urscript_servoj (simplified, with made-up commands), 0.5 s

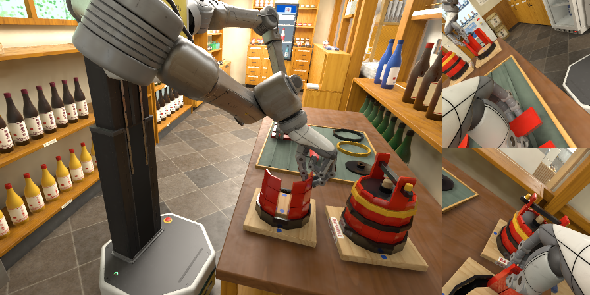R joints 70 55 -97 117 28 -59 94, 626 -143 933, -1 0 -100, 99 13 -1, 5, tips 17 40 134, 26 61 135, 7 61 135, -11 47 60. L joints 63 80 -119 100 -12 25 54, 449 362 833, 0 0 -100, -14 99 0, 30, tips 15 -27 134, 25 -73 136, 7 -73 135, -11 -43 72. Torso joints 801. Base. Camera 642 -735 1267, -36 83 -43, 91 42 4
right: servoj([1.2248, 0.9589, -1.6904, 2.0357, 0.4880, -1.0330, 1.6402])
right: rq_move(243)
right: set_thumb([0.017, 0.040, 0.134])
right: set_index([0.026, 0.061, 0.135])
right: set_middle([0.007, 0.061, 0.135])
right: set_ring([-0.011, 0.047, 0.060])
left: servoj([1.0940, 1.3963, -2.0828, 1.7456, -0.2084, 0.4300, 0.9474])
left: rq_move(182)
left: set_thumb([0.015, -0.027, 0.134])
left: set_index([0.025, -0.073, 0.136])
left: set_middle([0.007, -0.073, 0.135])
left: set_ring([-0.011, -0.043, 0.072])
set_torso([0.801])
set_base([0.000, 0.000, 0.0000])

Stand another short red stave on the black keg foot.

right: servoj([1.2245, 0.9586, -1.6931, 2.0318, 0.4855, -1.0286, 1.6412])
right: rq_move(255)
right: set_thumb([0.014, 0.057, 0.128])
right: set_index([0.024, 0.053, 0.133])
right: set_middle([0.006, 0.054, 0.132])
right: set_ring([-0.011, 0.046, 0.060])
left: servoj([1.0916, 1.3959, -2.0817, 1.7463, -0.2081, 0.4278, 0.9460])
left: rq_move(225)
left: set_thumb([0.017, -0.044, 0.130])
left: set_index([0.025, -0.064, 0.133])
left: set_middle([0.006, -0.065, 0.132])
left: set_ring([-0.011, -0.043, 0.069])
set_base([0.000, 0.000, 0.0005])
